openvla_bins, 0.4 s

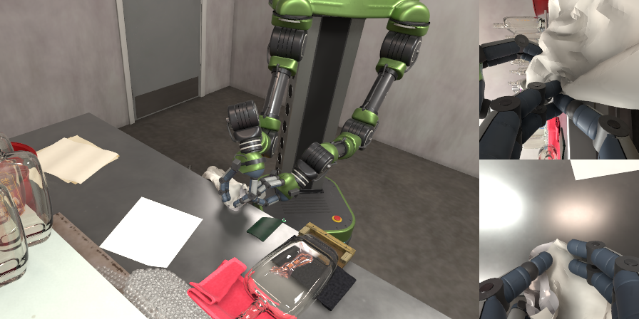R -20 112 968, -40 89 23, -83 -46 32, 15, tips 0 -16 144, 12 17 146, -12 17 146. L 40 109 1000, -89 23 -40, 1 87 48, 0, tips 0 3 146, 12 -5 148, -12 -2 146. Camera 1403, 7 -83 -55

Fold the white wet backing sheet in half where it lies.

128 128 128 128 128 128 35 128 128 128 128 128 128 128 128 128 128 128 128 128 128 128 0 128 128 128 128 128 128 128 128 128
